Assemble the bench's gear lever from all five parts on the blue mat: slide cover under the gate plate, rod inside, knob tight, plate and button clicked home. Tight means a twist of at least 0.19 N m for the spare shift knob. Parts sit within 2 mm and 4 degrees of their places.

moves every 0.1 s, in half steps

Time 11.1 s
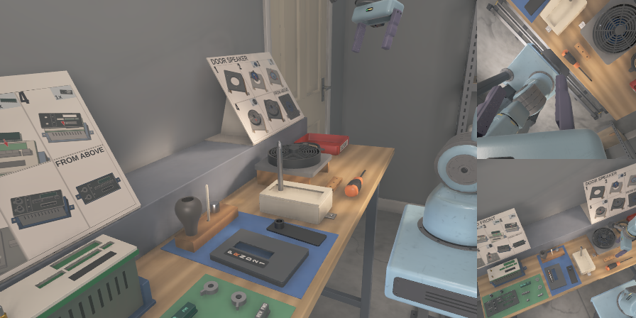C518 R566504447469593479455505589072e643467405

hold
B500495500
B500482500
B500467501
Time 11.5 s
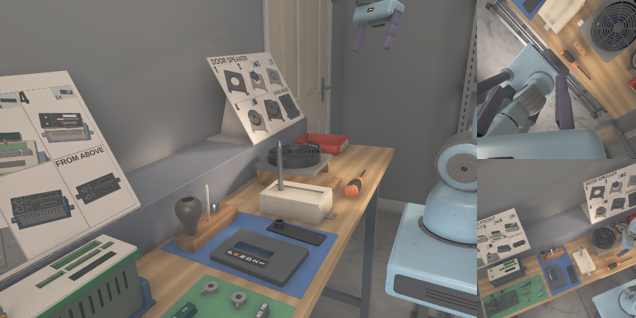C518 R568504451469593479455505589072e645467408

B500458501
B500460501
B500471501
B500487500
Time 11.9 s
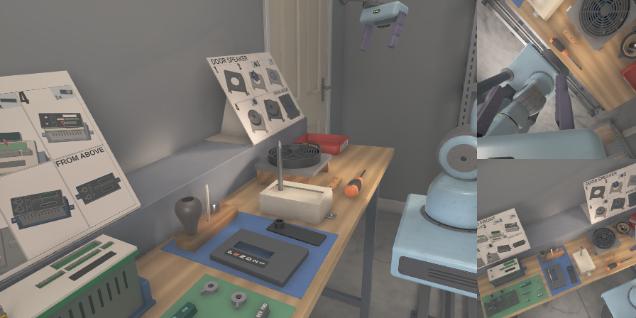C518 R577504464469593479455505589072e653467422

hold
hold
hold
hold
hold
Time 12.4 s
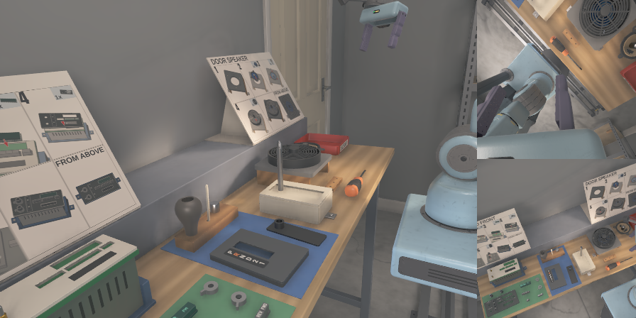C518 R576504463469593479455505589072e653467422

R494504496508484504464
R487510489516466509500
R477516479527442513500
R469520472537424518500
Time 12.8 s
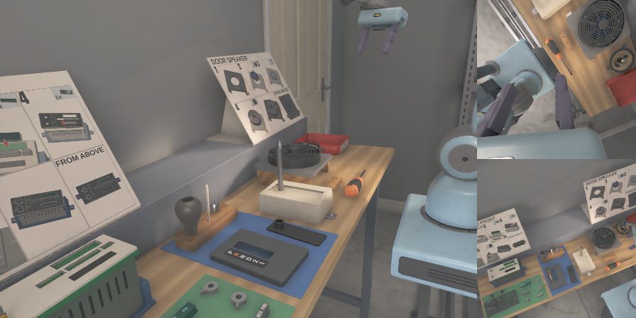C518 R573506461469593482434492575048e655467423

R465524470543414518500
R463524468543412516500
R462526466545412514500
R460528466545412514500
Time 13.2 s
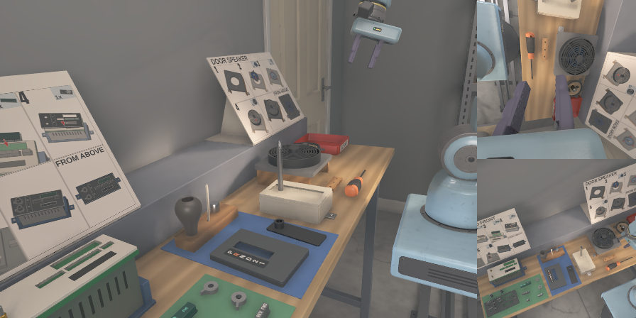C518 R565511454466593491406467511036e658467428

R460530466545414512500
R460532466548414510500
R460534464550414506500
R458534464550416504500
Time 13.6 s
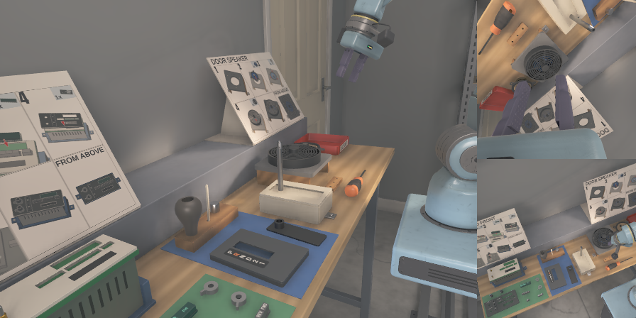C518 R556518446461592500426469441036e656466433

R458536464550416502500
R458538464552416501500
R458540464552416501500
R458542464554416499500
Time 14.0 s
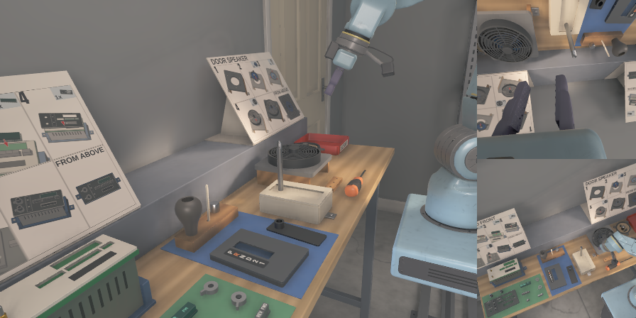C518 R547527438457590509480501402036e648464436

R460542466554418495500
R460544466556420493500
R460548466559420491500
R461550468559420489500
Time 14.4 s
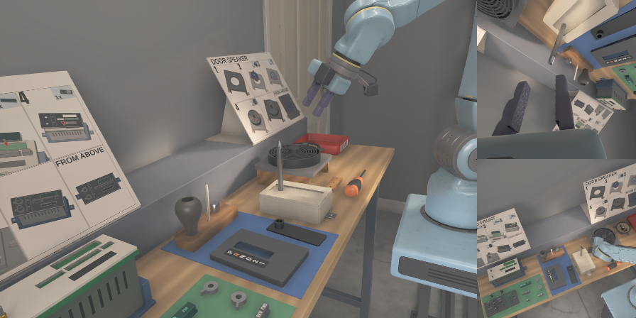C518 R538536431453586519540540418036e636463437

R463550470559422487500
R463552470561424485500
R465554470563424483500
R465556472563426481500
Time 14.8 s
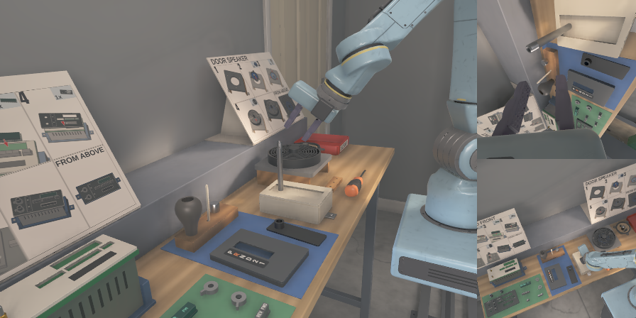C518 R530548424448581528579558479036e620464436

R469556476563430479500
R469560476565430477500
R471566477567430475500e413526470
R471572477567436475500
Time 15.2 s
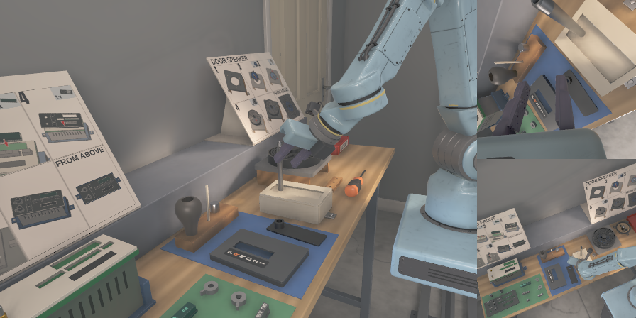C518 R524561419444574538580536549036e602468432

R475576479559448481500
R479574483547464486500
R485554487532478494500
R490534492520486497500
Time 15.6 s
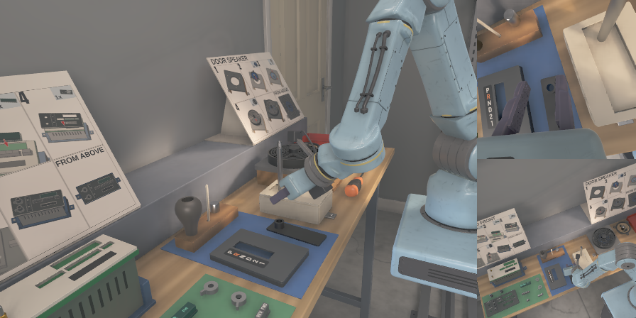C518 R519576415439565546562503578036e584476423

R498514498
R500504500
hold
hold
R498516498500500500500
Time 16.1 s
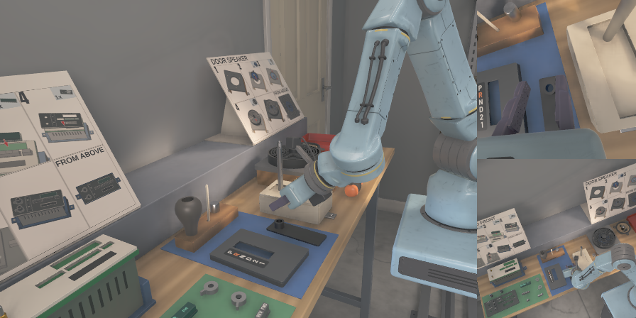C518 R519578414438563547560500580036e582478422

R494532498500498500500
R492544496
R494546496500498500500
R494538496
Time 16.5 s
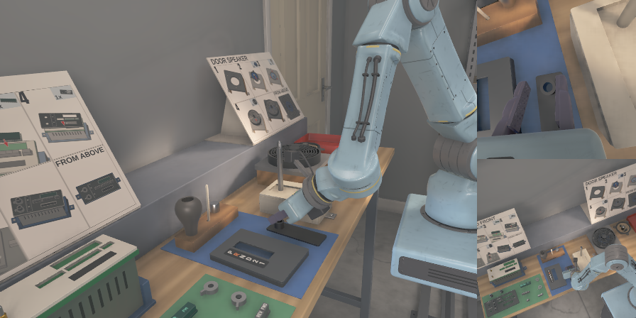C518 R517587413438563546559500581036e575483419

R496526498
R498512498
R500504498
hold
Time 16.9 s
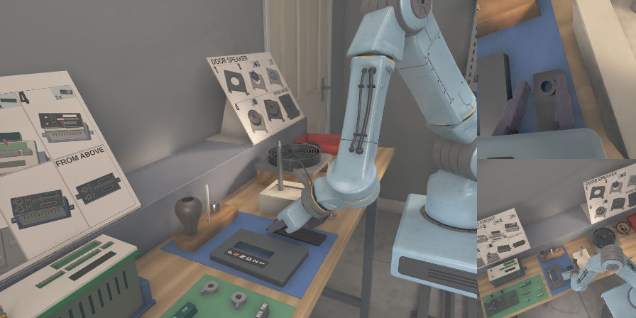C518 R517590413438563546559500581036e573485417

R500500500500500500477
hold
hold
hold
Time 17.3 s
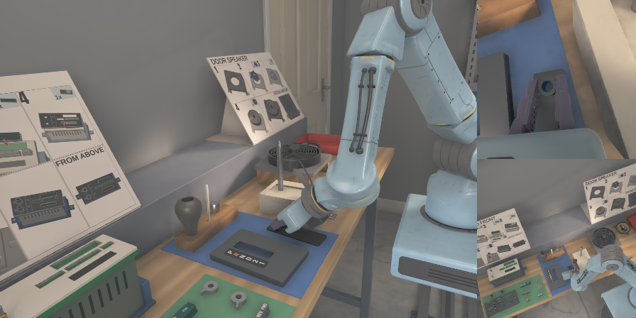C518 R517590413438563546559500581021e573485417

hold
hold
hold
R500500500500500500490
hold
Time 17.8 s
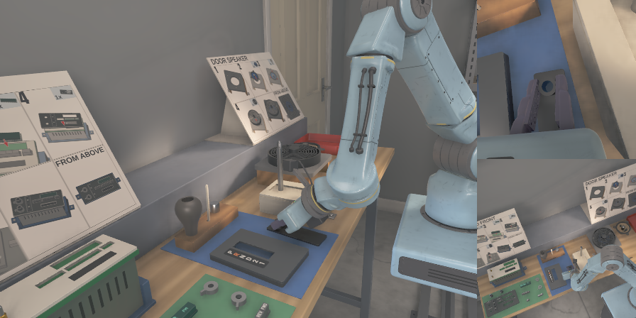C518 R517590413438563546559500581020e573485417

hold
hold
hold
R500484500
R500466500
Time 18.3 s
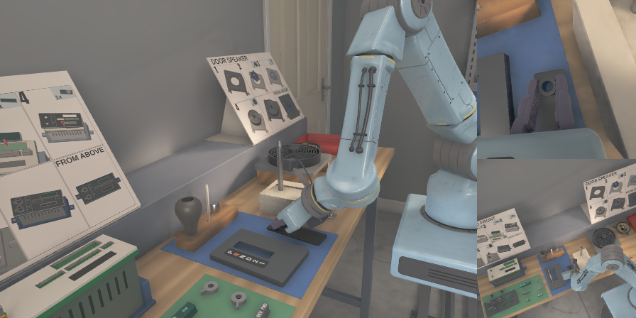C518 R517589413438563546559500581020e573484418

R502446504500498500500
R502432508
R501418514500496500500
R501410516500494500500
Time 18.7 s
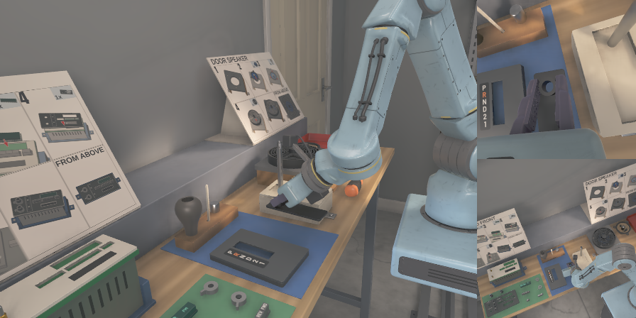C518 R517575415437563545557500582020e585476423

R503406518500494500500
R503404518500494500500
R503406522500494500500
R502412532500496500500
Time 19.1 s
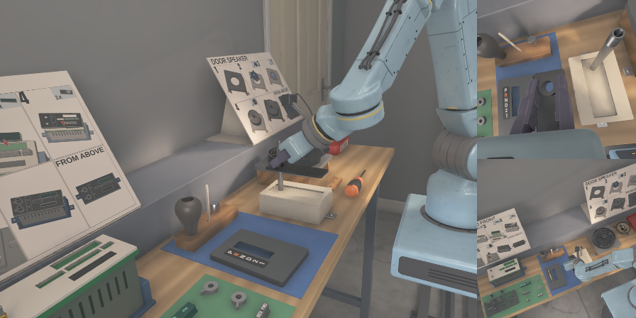C518 R517554419434563541553500585020e602468431

R506434550500496500500
R509462569
R510486577
R511502569
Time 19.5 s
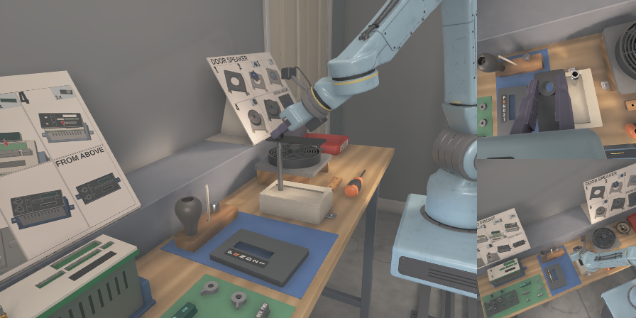C518 R519544432434563540552500586020e614464436

R508506550
R504506532
R501502516
hold
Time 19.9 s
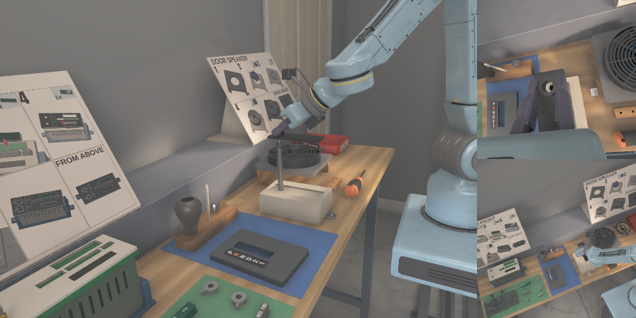C518 R520545440434563540552500586020e616464437

hold
hold
R500508498500498500500
R500516498
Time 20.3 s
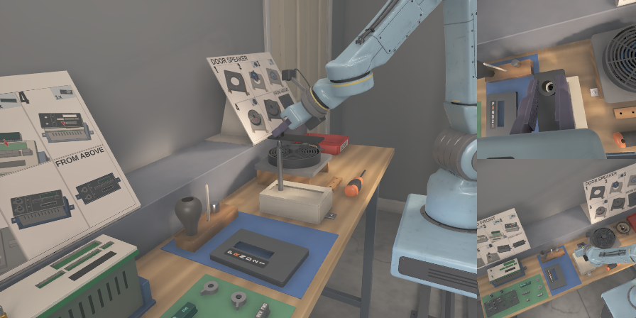C518 R520547440433563540551500586020e616464437

R498520498
R498524498
R500538500
R500552500
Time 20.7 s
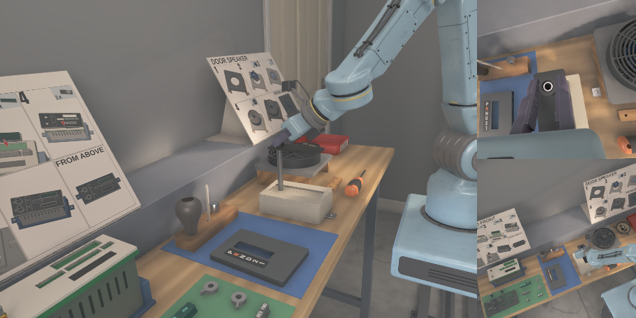C518 R520554440433563540551500586020e612465437

R500568500
R500582502
R498584500
R500576500
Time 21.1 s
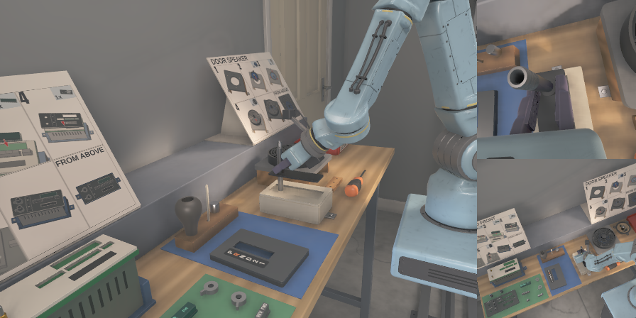C518 R520571440433563540551500586020e597469436

R500558502
R500540502
R500528502
R500520500
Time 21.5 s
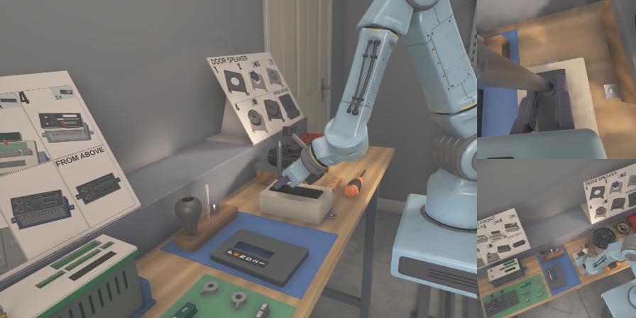C518 R520579440434564539551500586020e587473435

R500510502
hold
hold
R500502500500500500510
hold
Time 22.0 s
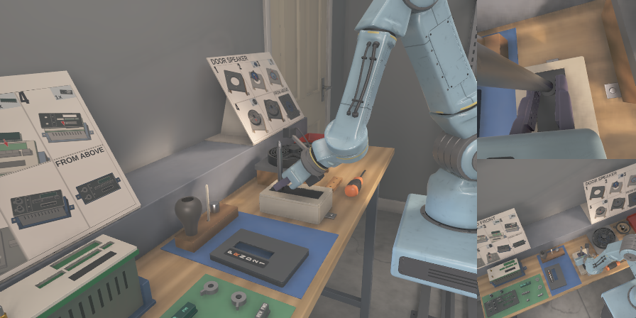C518 R520580440433563539551500586023e586474435

hold
R498502500
R504496496
R516486491
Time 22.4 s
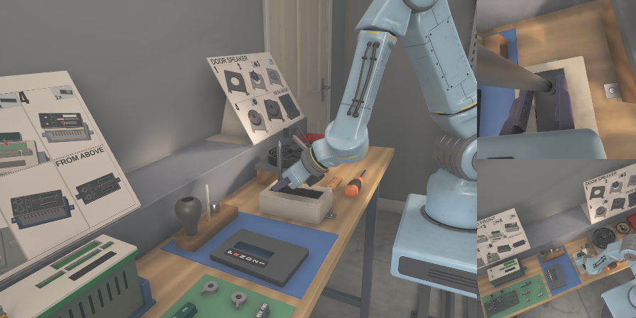C518 R520579440433563540551500586030e586474435

R531472477500498500526
R538464462502500500500
R517472445
R484486423500504500500
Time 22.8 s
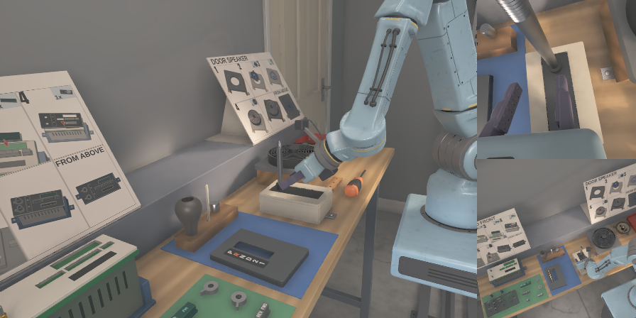C518 R526573432433563540551500586055e595470432

R462500412
R456504408502504500500
R457502406502504502500
R456502408500504502500
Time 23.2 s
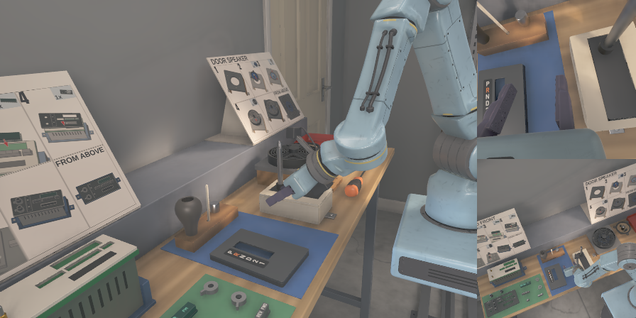C518 R518573413434562543554500584056e586475423

R454506408500504502500
R456512410
R460522414502502502500
R464530424
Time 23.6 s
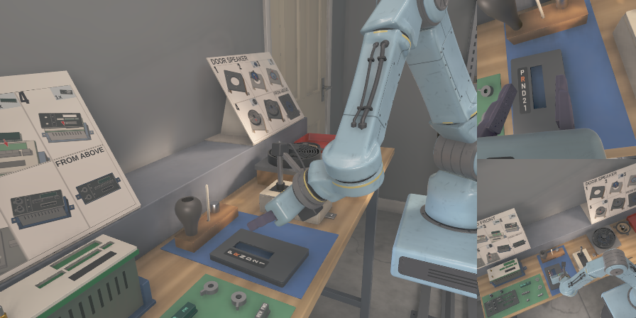C518 R508576393435561545556500583056e577484412

R471530441500500500500
R482520463
R491510480
hold
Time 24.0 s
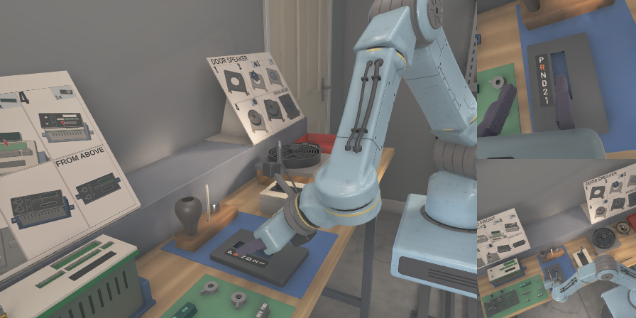C518 R504581383435561545556500583056e571491405

hold
hold
R496512500
R490522502
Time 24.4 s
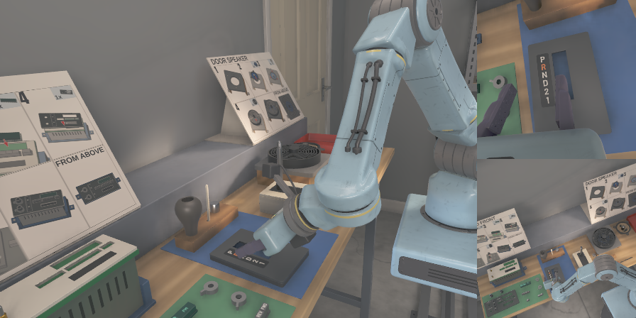C518 R503581383435561545556500583056e571491405

R488530501
R492530500
R494526498
R496520498
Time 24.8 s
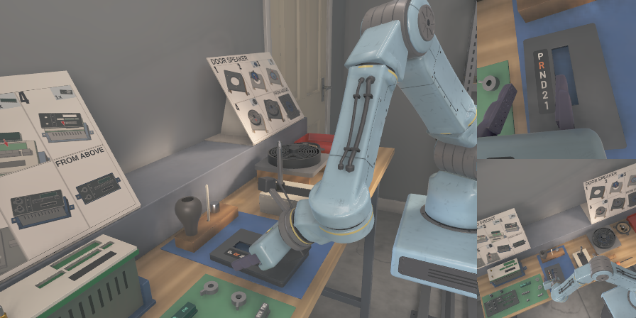C518 R501588383435561545556500583056e567495403

R500510498
hold
R500500500
R500500500500500500477
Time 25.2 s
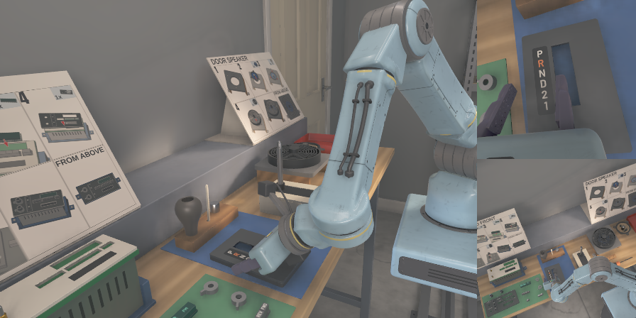C518 R501589383435561545556500583056e567496402

R500500500
hold
hold
hold
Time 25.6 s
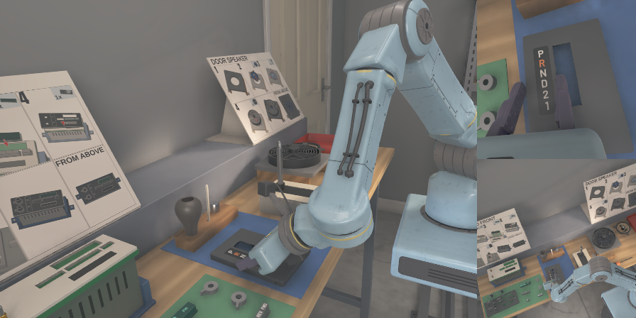C518 R501589383435561545556500583041e567496402

hold
hold
hold
R500482500
R502464502
